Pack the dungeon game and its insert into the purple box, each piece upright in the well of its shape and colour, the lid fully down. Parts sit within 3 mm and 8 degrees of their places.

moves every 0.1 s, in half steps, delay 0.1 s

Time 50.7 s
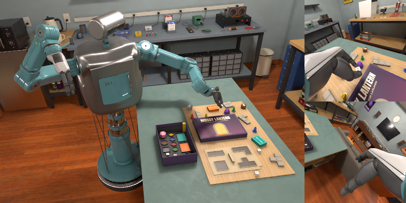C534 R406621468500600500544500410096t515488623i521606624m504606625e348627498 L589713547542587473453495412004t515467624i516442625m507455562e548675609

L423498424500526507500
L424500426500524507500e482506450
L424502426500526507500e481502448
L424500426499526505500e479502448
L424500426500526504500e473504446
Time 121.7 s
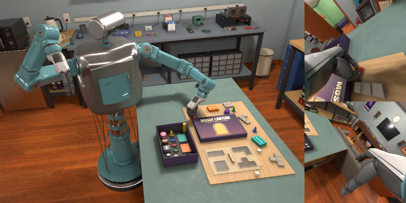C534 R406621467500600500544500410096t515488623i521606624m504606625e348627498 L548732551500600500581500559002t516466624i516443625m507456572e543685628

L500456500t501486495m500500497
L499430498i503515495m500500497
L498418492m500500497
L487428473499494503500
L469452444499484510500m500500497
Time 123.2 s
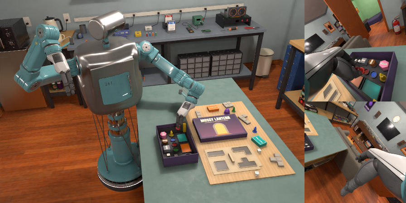C534 R406621467500600500544500410096t515488623i521606624m504606625e348627498 L523712504476596486543524587002t516466624i516443625m507455562e536692599

L475502452494486506500
L490500478
hold
hold
hold
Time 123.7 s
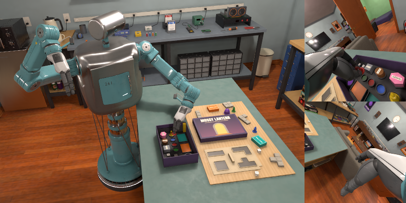C534 R406621468500600500544500410096t515488623i521606624m504606625e348627498 L518713495474595481534528590002t516466624i516443625m507455562e532694593

L500526500
L500550500499498503500
L501560502
L499556503
L498552501
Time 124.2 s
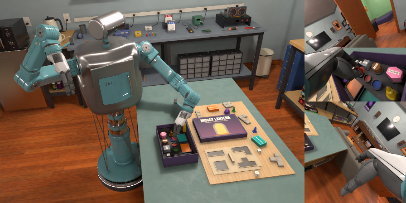C534 R406621467500600500544500410096t515488623i521606624m504606625e348627498 L518722496473594480533528590002t516466624i516443625m507455562e530697594

L500546500
L500530500
L500516500
L504506502
L505504504502500499500
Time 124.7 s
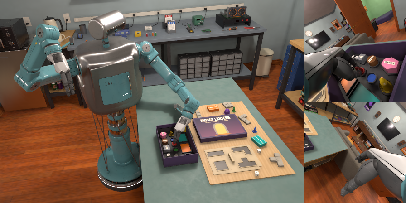C534 R406621468500600500544500410096t515488623i521606624m504606625e348627498 L518731496473594480533528590002t516466624i516443625m507455562e527700595

L503504501506500494500
L496504498511500487500
L494504497513500483500
L495504496513500483500
L495504496513500483500
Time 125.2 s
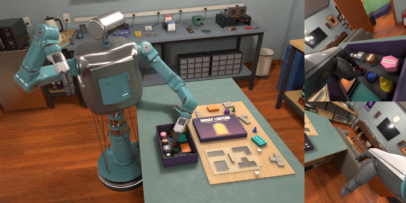C534 R406621467500600500544500410096t515488623i521606624m504606625e348627498 L518732496482598487535518592002t516466624i516443625m507455562e528698593

L494504494513500483500
L494502494513500483500
L494502494512500484500
L496500498507500489500
Lt500486495
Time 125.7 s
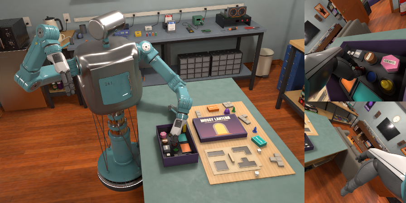C534 R406621468500600500544500410096t515488623i521606624m504606625e348627498 L517733495497600499537503593002t516466624i516443625m507455562e528695588

L500500500
hold
hold
Lt500493498i501508497
Lt501500500i500501500
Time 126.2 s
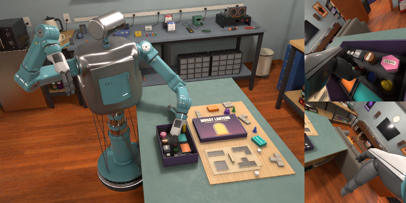C534 R406621467500600500544500410096t515488623i521606624m504606625e348627498 L517733495498600499537502593002t515466624i516443625m507455562e528695587

Lt500501500i500499500
Lt500501500i500498500
Lt500502500i500498500
Lt500502500i500497500
Lt500506500i499493500m500501504
Lt500504500
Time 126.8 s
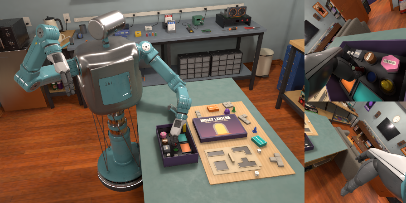C534 R406621468500600500544500410096t515488623i521606624m504606625e348627498 L517733495497600499537502593007t516469624i516440626m507455562e528695587

Lt500502500m500501508
Lm500500504
hold
Lm499500502
L500498500m499499503
L500494500m500500502
